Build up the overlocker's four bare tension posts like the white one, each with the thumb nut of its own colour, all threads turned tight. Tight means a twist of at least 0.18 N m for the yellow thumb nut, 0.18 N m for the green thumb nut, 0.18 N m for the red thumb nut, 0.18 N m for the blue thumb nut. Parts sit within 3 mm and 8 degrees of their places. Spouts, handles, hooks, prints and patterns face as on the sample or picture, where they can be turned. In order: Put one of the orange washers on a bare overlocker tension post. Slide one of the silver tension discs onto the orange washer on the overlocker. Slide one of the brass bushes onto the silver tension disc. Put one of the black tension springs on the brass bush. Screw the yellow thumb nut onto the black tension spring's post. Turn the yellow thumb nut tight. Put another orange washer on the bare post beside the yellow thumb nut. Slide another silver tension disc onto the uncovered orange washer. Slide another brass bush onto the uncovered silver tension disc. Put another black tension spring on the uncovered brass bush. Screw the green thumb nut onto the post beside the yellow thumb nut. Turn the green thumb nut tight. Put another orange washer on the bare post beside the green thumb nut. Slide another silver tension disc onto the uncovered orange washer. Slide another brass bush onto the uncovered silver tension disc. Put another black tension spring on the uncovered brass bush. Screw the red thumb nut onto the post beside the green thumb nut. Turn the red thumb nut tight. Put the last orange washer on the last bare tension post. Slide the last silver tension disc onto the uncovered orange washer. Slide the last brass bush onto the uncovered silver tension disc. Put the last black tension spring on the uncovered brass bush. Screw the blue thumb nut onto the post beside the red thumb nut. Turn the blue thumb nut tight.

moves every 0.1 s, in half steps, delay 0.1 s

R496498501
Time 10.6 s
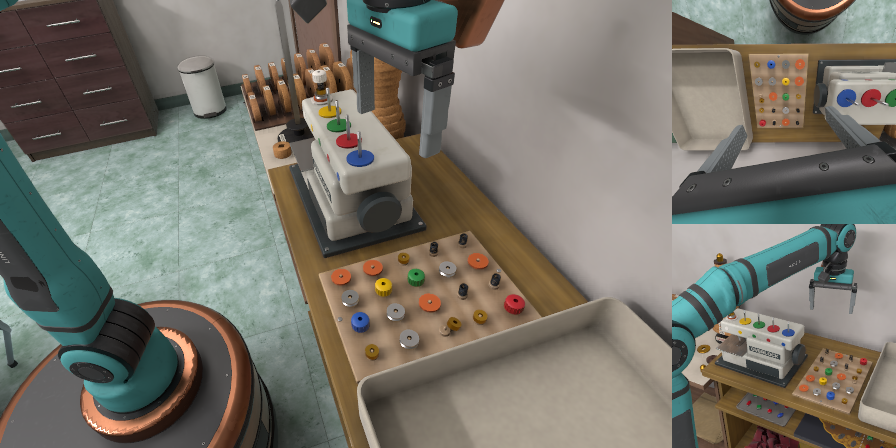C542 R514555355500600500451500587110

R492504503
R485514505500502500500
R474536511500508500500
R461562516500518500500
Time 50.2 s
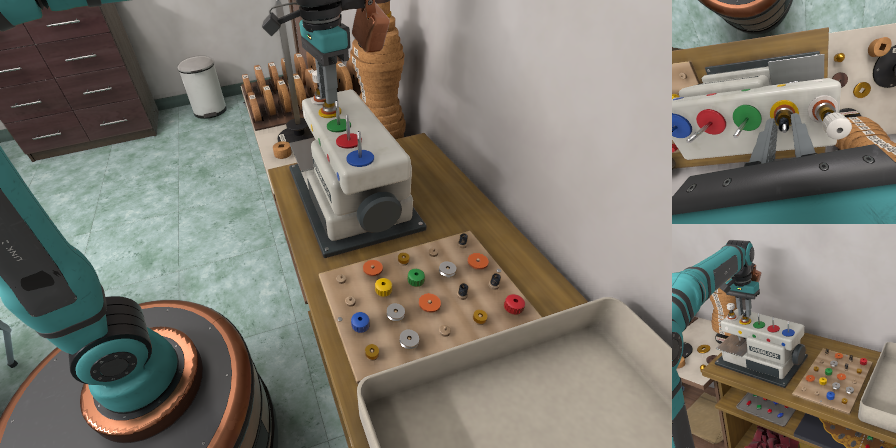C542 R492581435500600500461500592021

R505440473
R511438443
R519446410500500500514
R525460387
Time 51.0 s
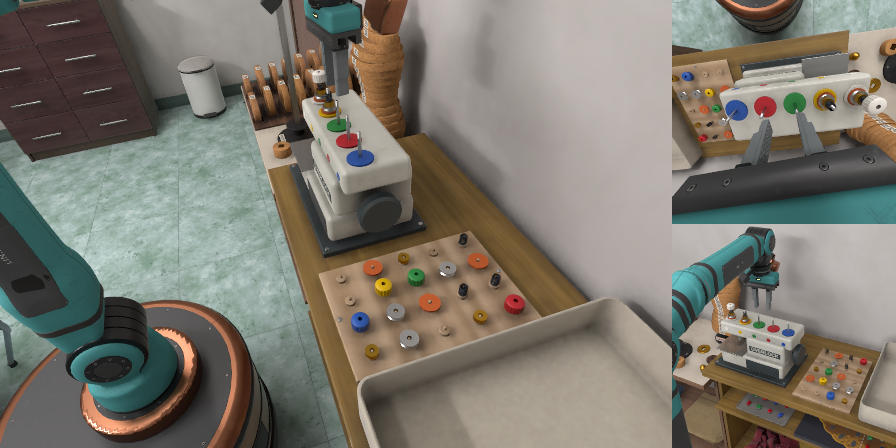C542 R498568410500600501461499592035

R531518363
R530530366
R529540368
R527554373
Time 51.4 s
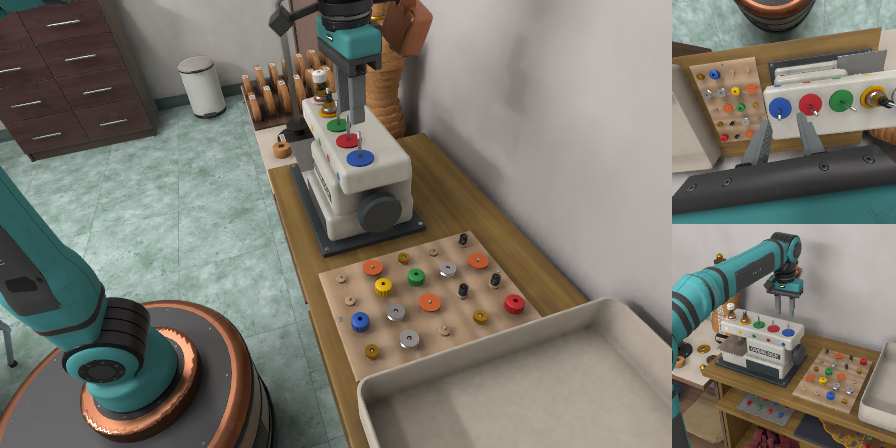C542 R503571388500600501461499592035

R525566380
R525582391
R522594401
R518608415
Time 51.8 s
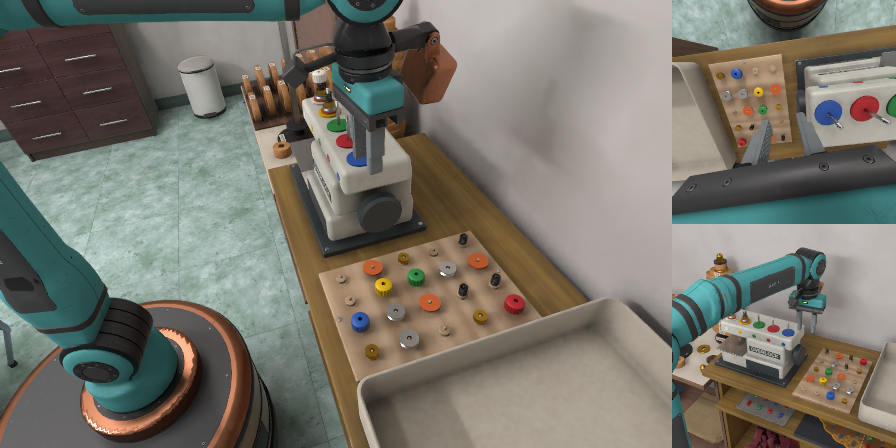C542 R508582370500600501461499592035

R515618429
R511626447
R507630461
R502626476
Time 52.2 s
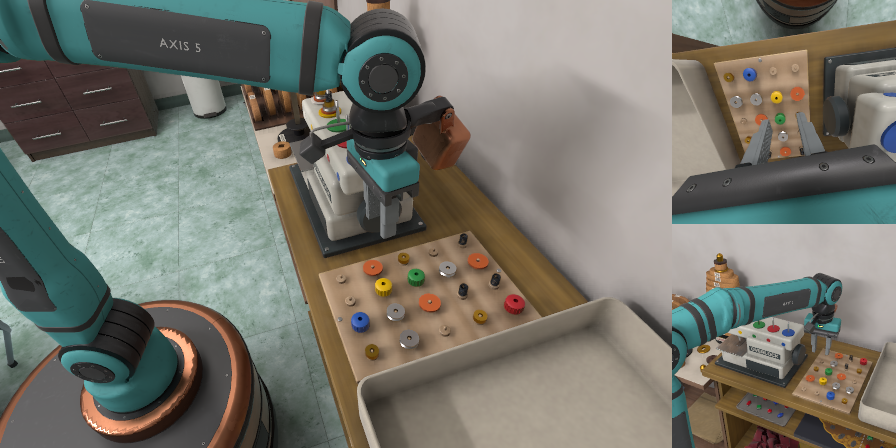C542 R510601358500600500461499592035

R499618485
R498594494
R497566499
R498536501
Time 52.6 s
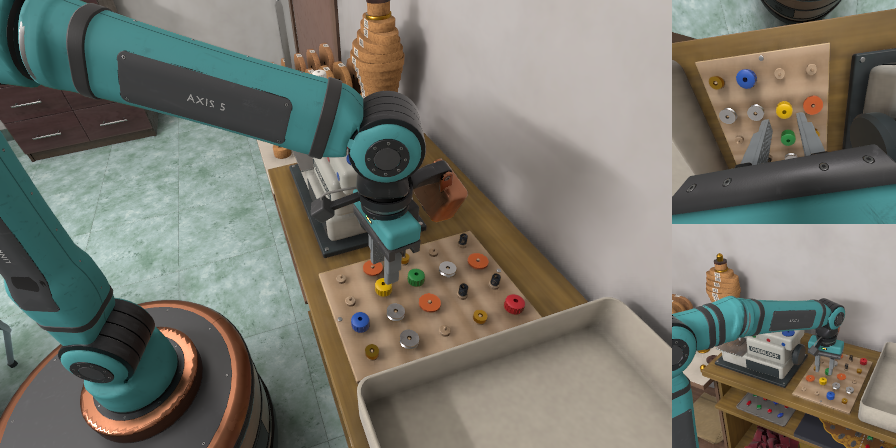C542 R511620356500600500461500592035

hold
R498504501
hold
hold
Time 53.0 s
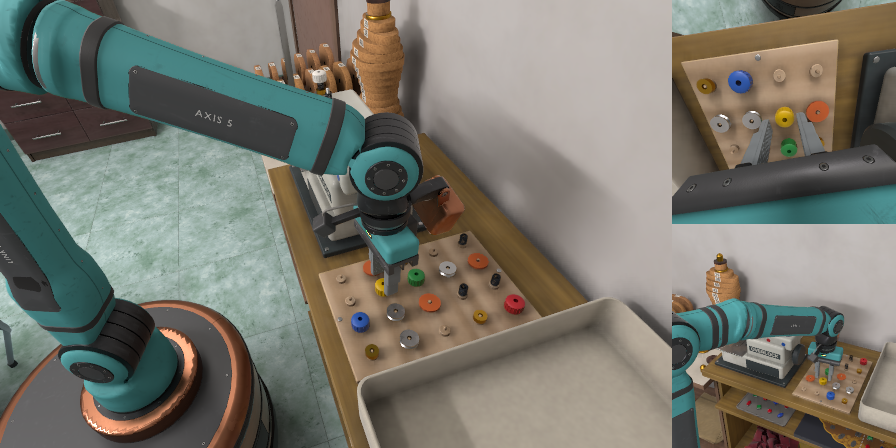C542 R511623356500600500461500592035

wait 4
R497496503
hold
hold
R498498501
hold
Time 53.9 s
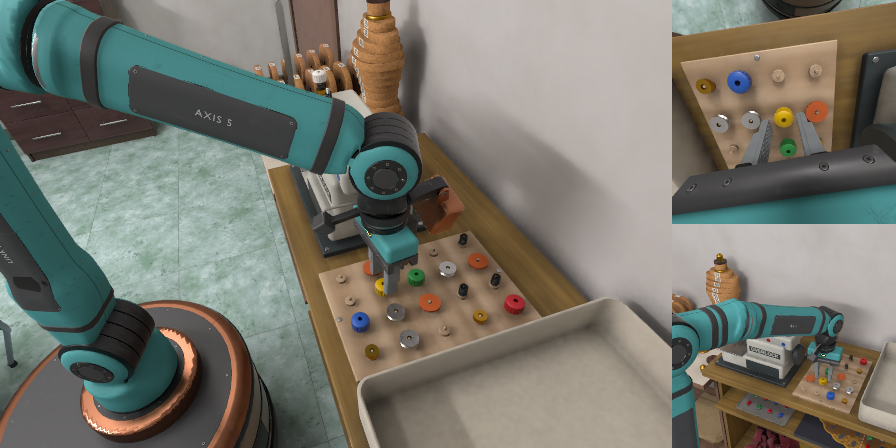C542 R511623356500600500461500592035

hold
R498502501
R498506501
R498516501
R498522501
R496522501
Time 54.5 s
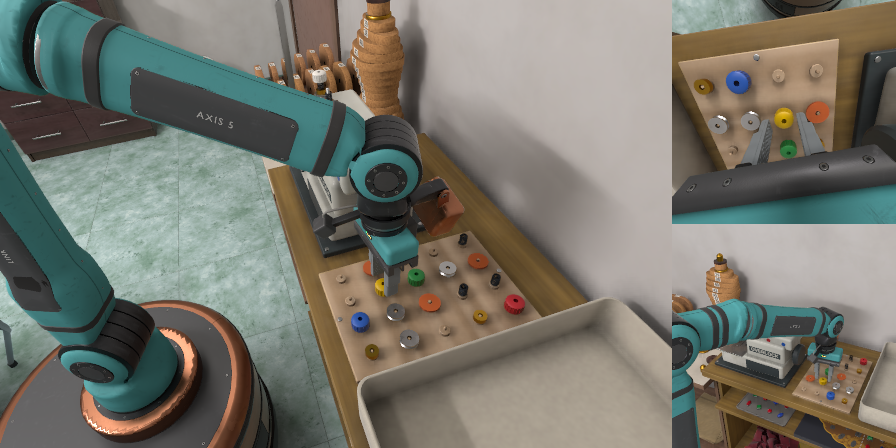C542 R511625356500600500461500592035

R496516501
R496508501
hold
hold
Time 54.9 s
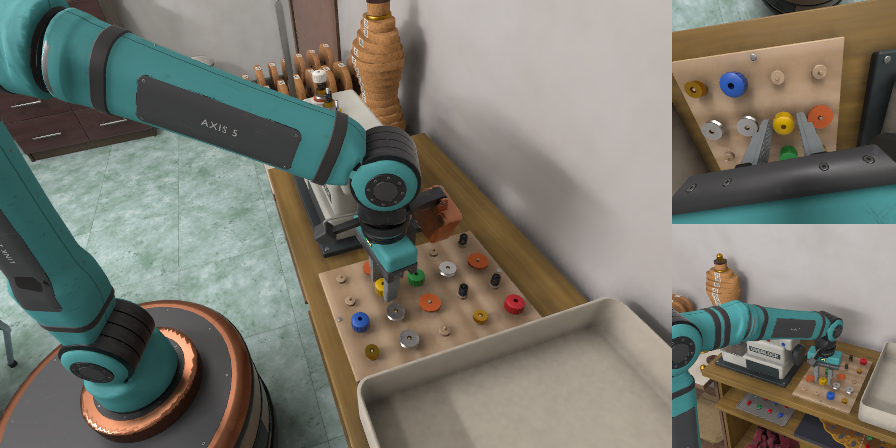C542 R511628356500600500461500592035

R498498501500500500465
hold
hold
hold
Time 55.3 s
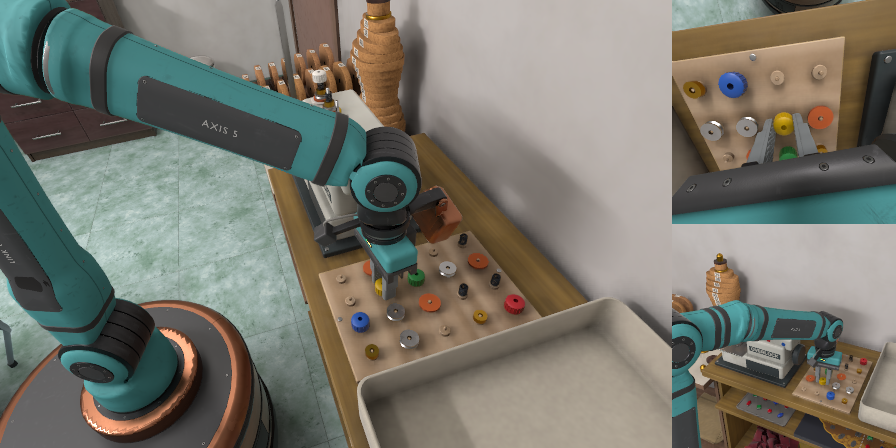C542 R511628356500600500461500592025

R497496499
R497484499
R498466501
R497432503500494500500
R496402506500488500500
